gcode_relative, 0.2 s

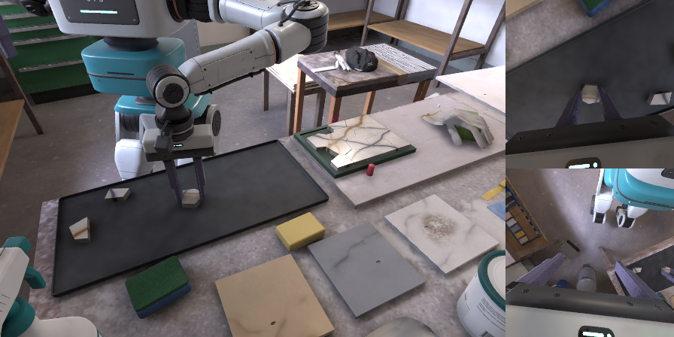R 321 -189 291, 0 0 -100, 0 100 0, 128. L 420 292 27, 0 0 -100, 33 -94 0, 40. Camera 870 540 508, -75 -17 -64, -21 98 -2

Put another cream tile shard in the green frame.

T2 G91 G1 X-0.2 Y0.4 Z15.5 A0.0 B0.0 C0.0 S36.0
